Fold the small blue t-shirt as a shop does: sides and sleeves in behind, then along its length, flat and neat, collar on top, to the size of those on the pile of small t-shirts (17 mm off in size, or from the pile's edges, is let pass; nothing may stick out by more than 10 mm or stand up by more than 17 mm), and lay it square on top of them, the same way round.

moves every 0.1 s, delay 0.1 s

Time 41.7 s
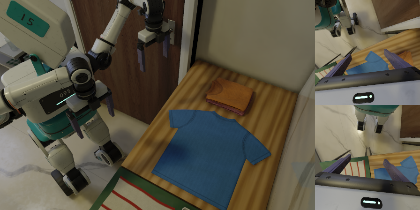C550 R441690386500600500571500570128e372636358 L494682464500600500571500570128e465641528

hold
R500497500 L500498500
R500491500e500491500 L500491500e500491500
R500483500e500482500 L500483500e500482500
R500477500e500478500 L500477500e500478500
R500474500e500478501 L500474500e499477498
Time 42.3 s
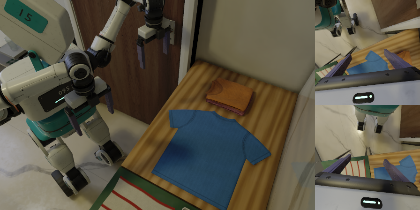C550 R441684386500600500571500570128e372632358 L494676464500600500571500570128e465636528

R500476500e500479501 L500476500e499478499
R500480500e500480500 L500480500e500480500
R500482500e500480500 L500481500e500481501
R500483500e500481499 L500483500e500481501
R500488500e500483498 L500488500e501484502
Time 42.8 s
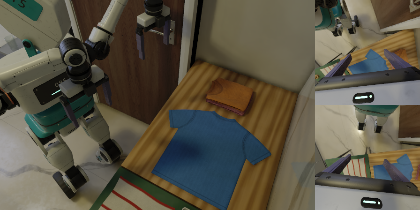C550 R441672386500600500571500570128e372621359 L494664464500600500571500570128e465625528

R500495500 L500495500
hold
hold
hold
hold
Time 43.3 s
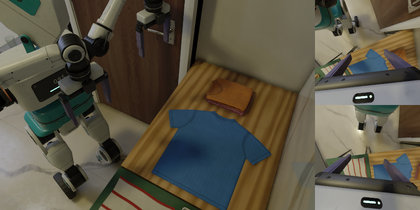C550 R441670385500600500571500570128e372617358 L494662464500600500571500570128e465621528

R498502499500502500500
R495505497500505500493
R493508494500507500500
R491510493500510500487
R488513491500513500500
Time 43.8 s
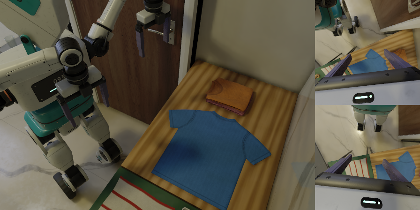C550 R438673384500600500577500564115e370617357 L494662464500600500571500570128e465621528

R486515489500514500492
R484516488500516500500
R483517487500517500492e481499492
R484518487500517500500e481499493
R484518487500518500493
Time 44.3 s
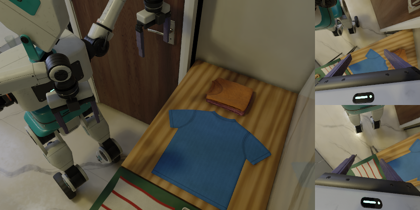C550 R430682377500600500592500538099e361617351 L494662464500600500571500570128e465621528

R483518487500518500500
R483518487500517500492
R483518487500517500500
R483518488500518500492e483502495
R483518487500518501500e483501496
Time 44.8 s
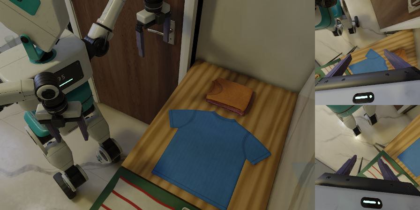C550 R421692370501600500600499505076e350619347 L494662464500600500571500570128e465620528

R483518487500517501493e484503496
R484518487500517500500e483504496
R484518487500518500492e483504496
R483518487500518500500
R483518488500517500492e484510491
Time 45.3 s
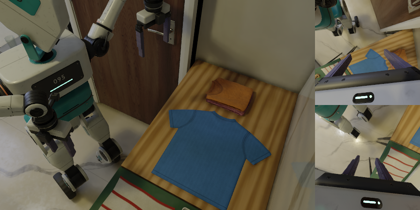C550 R411702363500600500596500470061e341620345 L494662464500600500571500570128e465621528

R483518488500517500500e484516487
R483518487500517500494e484519486
R484517487500517500500e485519488
R486516489500516500495e487519489
R488514491500513501500e489515492
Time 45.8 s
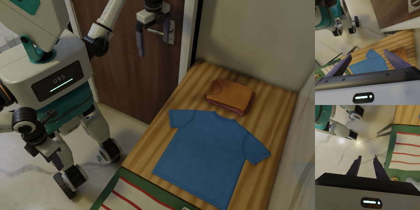C550 R402712357501600500581500441042e331629338 L494662464500600500571500570128e465620528

R490511492499510501500e490513493
R492508494499508500500e492512494
R495505496500506500500e494509496
R497503498
R499501499500500500497
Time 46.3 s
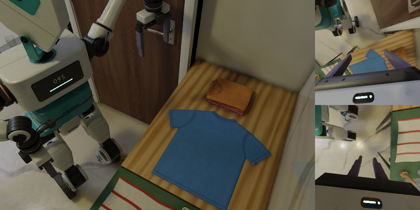C550 R398717353500600500570500429042e326636335 L494662464500600500571500570128e465620528

hold
hold
hold
hold
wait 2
B500500502
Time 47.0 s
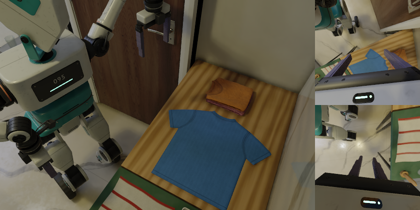C550 R398717353500600500570500429039e326637334 L494662464500600500571500570128e465620528

B500500506
B500500513
B500500520
B500500526
R501500500 L500500501 B500500533
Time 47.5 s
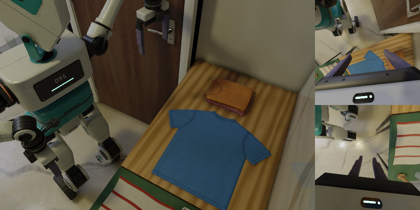C550 R402717354500600500574500432039e330637333 L493662469500600500568500573128e462620531

B500500539
B500500545
B500500551
B500500556
B500500561
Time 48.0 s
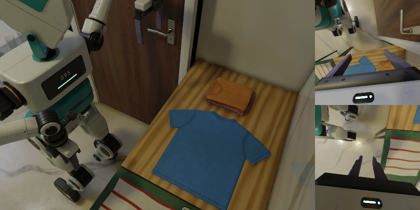C550 R417717359500600500583500444039e350636327 L489662487500600500556500583128e449621544

B500500565
R500500501 L500500501 B500500569
B500500573
B500500576
R501500500 B500500578
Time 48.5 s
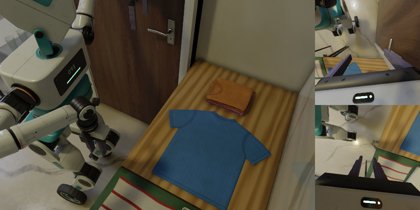C550 R442717375500600500595500470039e383636325 L475662518500600500531500595128e423621560

B500500580
R500500500 B500500582
B500500583
L499500500 B500500583
B500500582
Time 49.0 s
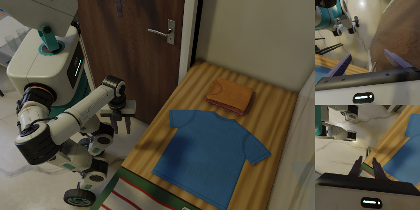C550 R462717399500600500600500501039e422636333 L450662545500600500500500600128e387621569

B500500582
B500500581
B500500578
B500500575
B500500573
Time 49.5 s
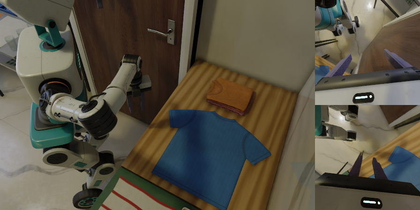C550 R474717428500600500595500531039e457636353 L417662563500600500469500595128e350621567

B500500570
B500500566
L501500500 B500500561
B500500556
B500500551
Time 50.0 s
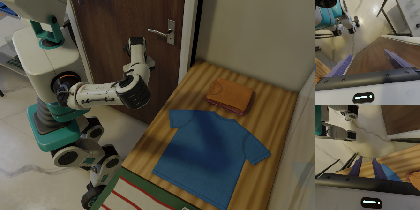C550 R477717454500600500584500554039e479636378 L388662570500600500446500584128e321621557

B500500545
R500500499 B500500539
B500500533
B500500527
L501500500 B500500521
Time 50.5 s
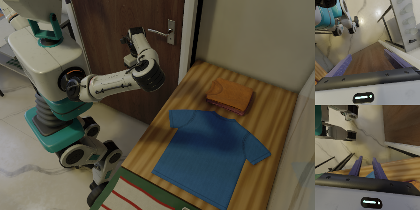C550 R476717470500600500574500567039e490636396 L370662571500600500434500575128e305621546

B500500514
B500500507
R500500499
hold
hold
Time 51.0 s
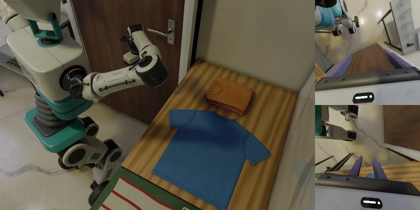C550 R475717473500600500572500569039e493637401 L366662570500600500431500572128e301621543

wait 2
L499501501
L498502502499499498500
L495504503499499497500
L493507505499498496500e488511500
L492509506498498494500e485514500
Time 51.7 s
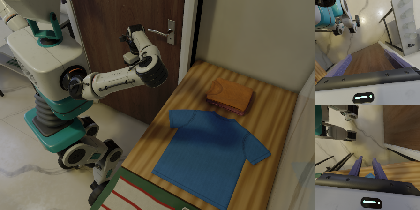C550 R475717473500600500572500569039e493637401 L364663571503600499430503571128e299623543

L492512506497498493500e483519503
L493516507496498492500e482524505
L494519506496498491500e482528505
L498522505495500491500e483533508
L503524504495501490500e487535511
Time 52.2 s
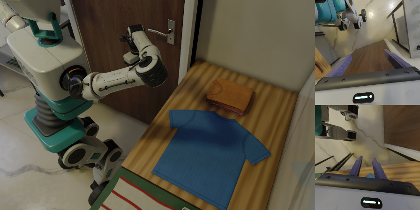C550 R475717473500600500572500569039e493637401 L361672575519598493429519568128e289635545

L509527502494503490500
L515528499494505489500
L522528495495507490500e499544519
L529527491495509491500e508543524
L535528486494511492500e515539526
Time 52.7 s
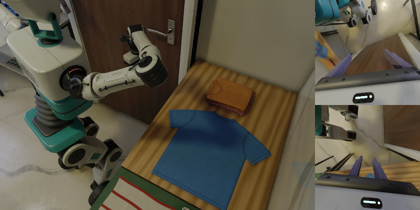C550 R475717473500600500572500569039e493637401 L369687574536591479442540571128e285657553

L539527481495512494500e523537528
Re500500500 L542524476496514496500e532533530
L544521471498516498500e538526531
L544516467501518499500e544516529
L541514464503519500500e548508526
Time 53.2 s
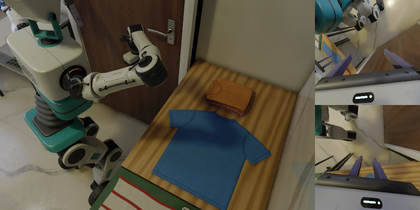C550 R475717473500600500572500569039e493637401 L391701561535586463466549580128e300676569

L537512463506519501500e548499522
L532511464508518502500e549493518
L526510466510517503500e548487514
Re499499500 L520510469511517503500e545482510
L515510474512516504500e543477505
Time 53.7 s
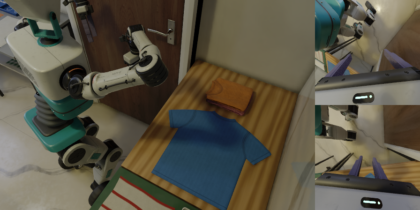C550 R475717473500600500572500569039e493636401 L409707542517593466495535594128e328675581

L511510479513514504500e538476502
L508509484513512503500e532476499
L505508488512510503500e527477497
L503507492511508503500e526478494
L502506495510507503500e521480494
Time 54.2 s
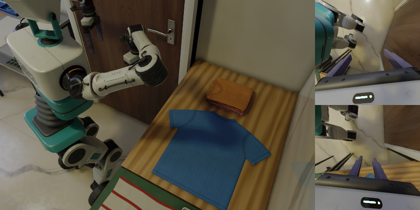C550 R475717473500600500572500569039e493636401 L414712532504599487517512598128e348662581

L501505498508506502500e515483494
L500504499506504501500e511489495
L500502499504502501500e507493497
L500501500502501501500
hold
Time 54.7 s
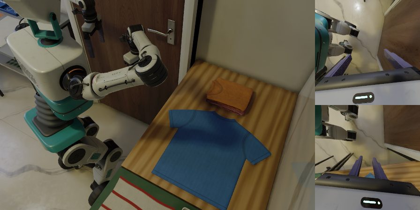C550 R475717473500600500572500569039e493636401 L415714531500600500524500597128e357654578

hold
hold
Le496485496
Le492469491
Le491463488
Le492463485
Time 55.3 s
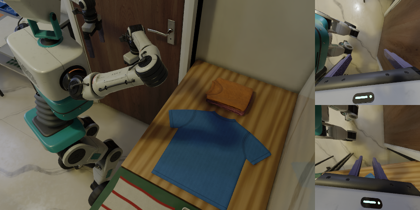C550 R475717473500600500572500569039e493636401 L415714531500600500524500597128e355647576

Le493464482
Le494465480
Le495465478
Le496466475
Le498468472
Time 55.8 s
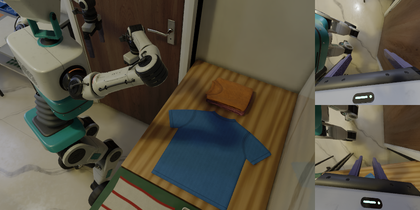C550 R475717473500600500572500569039e493636401 L415714531500600500525500597128e352627566

Le499469470
Le501471468
Le502473466
Le504475465
L500500501e505479466
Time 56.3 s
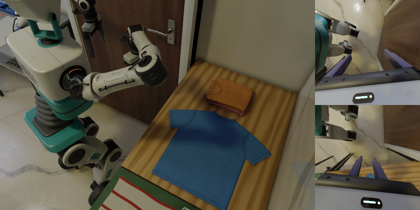C550 R475717473500600500572500569039e493636401 L415714531500600500525500597128e352611549

Le503488479
hold
hold
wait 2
B500500499
B502500494
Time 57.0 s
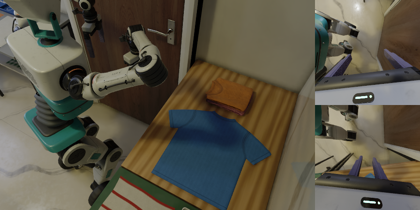C550 R475717473500600500572500569039e493636401 L415714531500600500525500597128e353605540

B505500486
B509500478
L501500500 B512500471
B514499463
R500500499 B516499456
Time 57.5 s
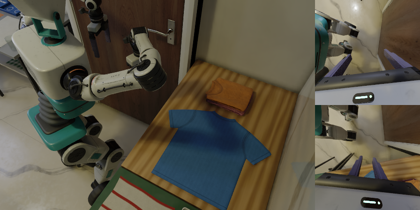C550 R479717469500600500576500565039e492636396 L422714531500600500531500595128e361605544

B519499450
B522499444
L501500500 B524499438
B525499433
B527498428
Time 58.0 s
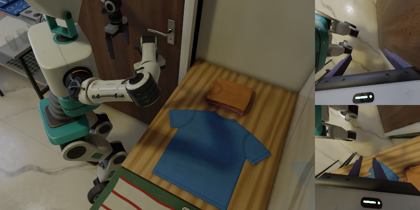C550 R490717453500600500589500546039e487636380 L449714526500600500552500586128e389605551

R500500499 B528498425
B529498423
B530498421
R500500500 B531497419
B531497418
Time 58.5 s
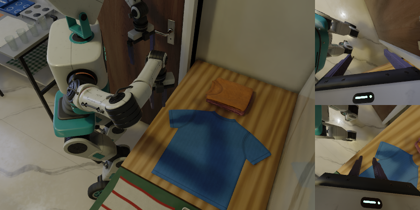C550 R498717428500600500598500518039e474636360 L480714510500600500574500567128e430605553

B531498418
B530498420
B530498422
B529498425
B527498428
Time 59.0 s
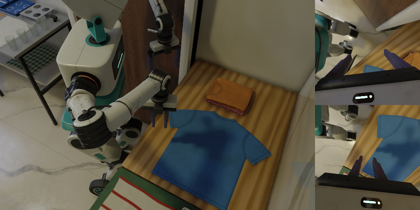C550 R499717402500600500599500487039e455636344 L507714485499600500591500541128e472605541

B525498432
B524499436
B522499442
B520499448
B517499454
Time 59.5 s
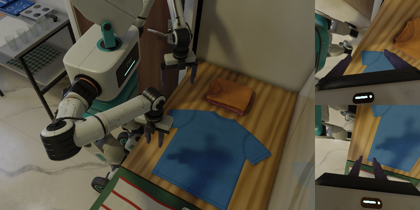C550 R493717381500600500593500463039e436636336 L522714460499600500599500517128e503605522

B515500461
R500500501 B512500469
R501500501 L500500501 B509500477
B506500484
L500500501 B503500492
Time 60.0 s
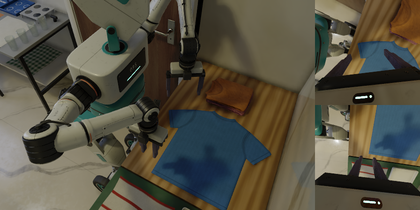C550 R489717371500600500587500451039e425636334 L527714446500600500600500505128e517605508

B503500498
B507500500
R501500500 B510500500
hold
hold
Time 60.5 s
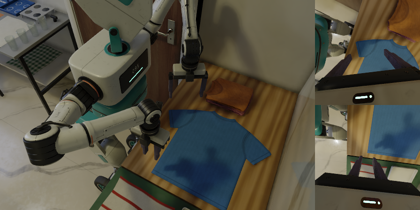C550 R491717369500600500587500451039e427636332 L530714444500600500600500504128e520605506

hold
hold
hold
hold
hold
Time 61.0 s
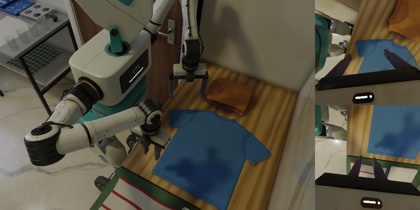C550 R491717369500600500587500451039e427636332 L529714444500600500600500504128e521605506

R501502500 L498502500500500500483
R502504500500500500497 L495505500500500500467e505503500
R503507500 L493509500e510506500
R504509499 L491511500500500500460e511507498
R504512499 L489514499500499500460e512507496
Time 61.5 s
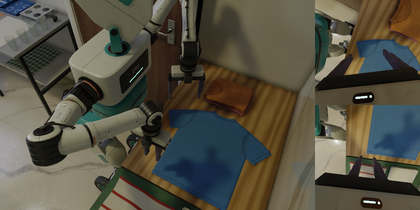C550 R492719369500600500587500451039e428637332 L527717444500600500600500504109e523606505

R504514500e508507497 L488516499500499500464e512507494
R505515500500500500497e508509496 L489517500e512508492
R504516499500500500495e508507497 L490518500500500500483e512509492
R504516500 L491518500e513510491
R504517500e507509497 L492518499499500501484e513510490
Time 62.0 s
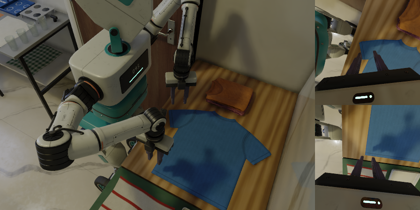C550 R494727369500600500587500451031e433640331 L521726444500600501600500505045e529611501

R503518500e507511496 L492519500e513511489
R503519499 L493520500500500500500e513513488
R502519500e506513496 L494521500e513514487
R502520500500499500497e506517494 L495521500e513515488
R501521500e506515496 L496521500e514516488
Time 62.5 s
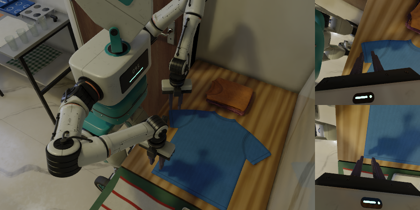C550 R496738369500600500587500451031e437645329 L517738444500600500600500505029e536617495

R501521500 L497521500e514517489
R501519500 L498520500e514518491
R501517500 L499517500e513518493
R500513500 L500513500e511515496
R500509500e500509497 L500509500e508511498
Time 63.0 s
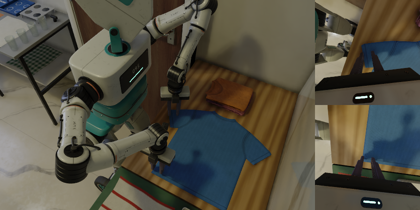C550 R496748369499600500588500452028e441651328 L516748444500600500600500505029e544627489

R500504500 L500505500e504506499
hold
R500500500
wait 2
R500501500 L500501500
L500502500
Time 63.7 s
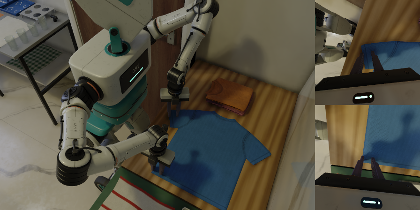C550 R496750369500600500587500452028e441654327 L516750444500600500600500505029e546630488

R500501500 L500502500
R500502500 L500502500
L500503500
R500501500 L500503500
R500501500 L500503500
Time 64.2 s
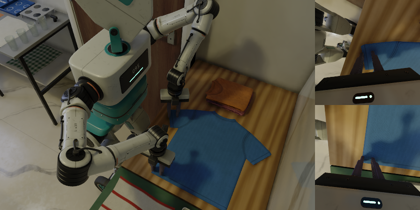C550 R496751369500600500587500452028e441654327 L516751444500600500600500505029e546631487

R500502500 L500503500
L500503500
R500501500
R500501500
R500502500500500500495 L500502500500500500494
R501502499 L501502500
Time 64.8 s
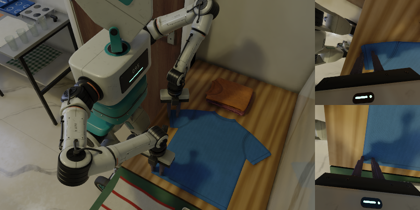C550 R496751369500600500587500452028e442654327 L516751444500600500600500505029e546631487

R502502499500500500490 L503503500500500500490
R503502499 L504503500
R503502498500500500494 L504502500500500500490
R503502498 L504503501500500500493
R503502498500500500494 L504503501500499500490
